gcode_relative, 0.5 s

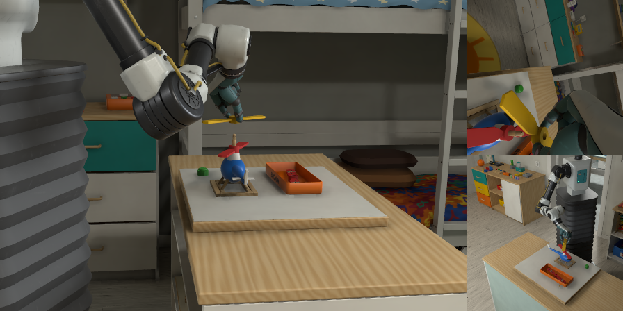R 463 -320 206, 42 -26 -87, 54 84 0, 11, tips 15 29 124, 16 65 125, 6 45 63, -10 43 56, -22 41 51. Base. Camera -952 -856 419, 92 35 -20, 36 -93 2

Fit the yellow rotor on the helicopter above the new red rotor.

G91 G1 X0.6 Y1.2 Z-14.2 A0.0 B0.0 C0.0 S0.0
